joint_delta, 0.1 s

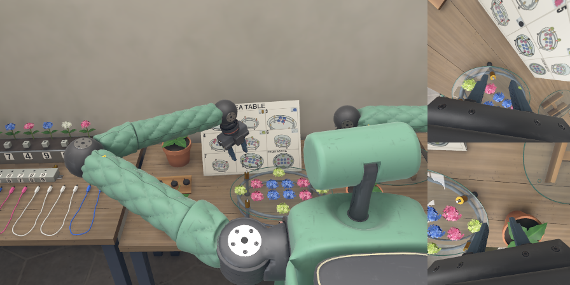R joints 95 47 -96 125 -88 87 -117, 619 -131 169, 0 0 -100, 25 -97 0, 44. L joints 107 59 -107 120 97 -70 94, 687 237 198, 10 -21 -97, 56 -80 23, 45. Torso joints 587. Camera -555 257 1168, 80 5 -59, 1 -100 -7

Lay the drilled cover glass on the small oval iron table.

R504521499489503503563499 L479461507499485553520499 T499
